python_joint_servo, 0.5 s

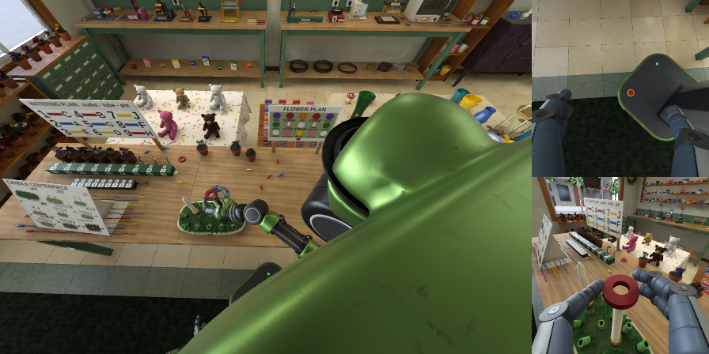R joints -13 -28 127 47 -42 44, 495 -110 1147, 95 3 -30, 8 -98 16, 41, tips 0 -30 146, 12 25 146, -12 30 147. L joints 67 -12 53 1 -87 -40, 160 232 705, 30 -34 -89, -78 -62 -3, 126, tips 0 75 145, 12 -74 147, -12 -74 147. Torso joints 816. Base. Head -42 57. Camera 98 -61 1811, 40 -35 -85, -67 -75 0
right.servo_j([-0.223, -0.486, 2.215, 0.819, -0.727, 0.766])
right.gripper.move(0.041)
right.move_thumb(0.000, -0.030, 0.146)
right.move_index(0.012, 0.025, 0.146)
right.move_middle(-0.012, 0.030, 0.147)
left.servo_j([1.165, -0.215, 0.927, 0.018, -1.513, -0.692])
left.gripper.move(0.126)
left.move_thumb(0.000, 0.075, 0.145)
left.move_index(0.012, -0.074, 0.147)
left.move_middle(-0.012, -0.074, 0.147)
torso.move(0.816)
base.move(0.000, 0.000, 0.000)
head.move(-0.729, 1.000)

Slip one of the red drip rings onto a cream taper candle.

right.servo_j([-0.236, -0.508, 2.093, 0.948, -0.625, 0.600])
right.gripper.move(0.025)
right.move_thumb(0.000, -0.026, 0.145)
right.move_middle(-0.012, 0.023, 0.146)
left.servo_j([1.164, -0.214, 0.926, 0.019, -1.513, -0.691])
